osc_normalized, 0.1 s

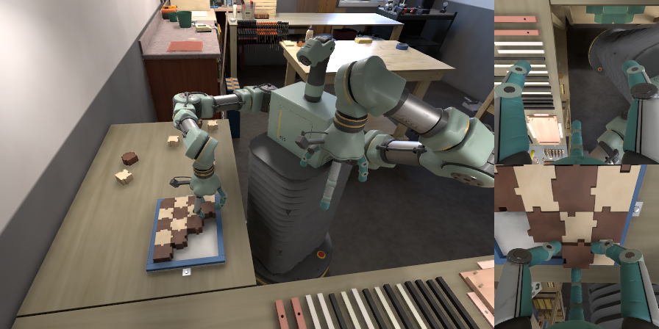R 502 26 53, 2 1 -100, -87 -50 -2, 51, tips 0 -35 147, 28 17 145, -28 15 147. L 318 312 290, 0 0 -100, 0 -100 0, 142, tips 0 82 147, 71 -41 147, -71 -41 147. Base. Camera 754 530 703, -49 -59 -64, -79 62 3

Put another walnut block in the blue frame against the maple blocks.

[0.001, 0.000, 0.019, 0.000, 0.000, 0.000, 0.14, 0.000, -0.016, 0.000, 0.013, 0.008, -0.001, -0.023, 0.015, 0.000, 0.000, 0.000, 0.000, 0.000, 0.000, 0.000, -1.00, 0.000, 0.000, 0.000, 0.000, 0.000, 0.000, 0.000, 0.000, 0.000, 0.000, 0.000, 0.000]
